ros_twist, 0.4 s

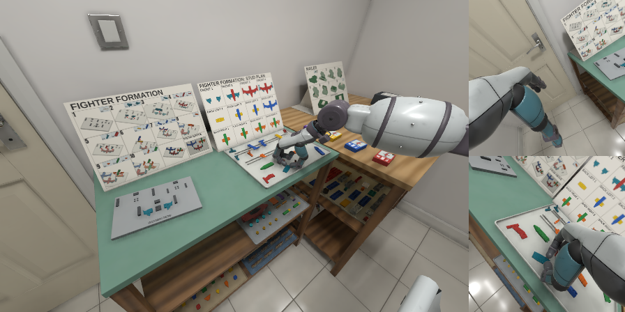R 587 -530 5, -8 -3 -100, 92 38 -8, 1, tips 24 42 133, 27 72 135, 8 55 91. L 541 345 244, 0 0 -100, -100 0 0, 119, tips 22 14 152, 30 -130 154, 6 -130 154. Base. Head -34 36. Camera 250 -49 448, 68 -45 -58, -55 -83 0

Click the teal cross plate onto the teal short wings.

right_twist: {linear: {x: 0.000, y: 0.000, z: 0.008}, angular: {x: 0.00, y: 0.00, z: 0.00}}
right_gripper: {position: 0.004}
right_thumb: {thumb_x: -0.002, thumb_y: -0.005, thumb_z: 0.000}
right_index: {index_x: 0.001, index_y: 0.006, index_z: 0.000}
right_middle: {middle_x: 0.000, middle_y: 0.000, middle_z: 0.000}
left_twist: {linear: {x: 0.000, y: 0.000, z: 0.000}, angular: {x: 0.00, y: 0.00, z: 0.00}}
left_gripper: {position: 0.119}
left_thumb: {thumb_x: 0.000, thumb_y: 0.000, thumb_z: 0.000}
left_index: {index_x: 0.000, index_y: 0.000, index_z: 0.000}
left_middle: {middle_x: 0.000, middle_y: 0.000, middle_z: 0.000}
cmd_vel: {linear: {x: 0.000, y: 0.000}, angular: {z: 0.000}}
head: {pan: 0.00, tilt: 0.00}
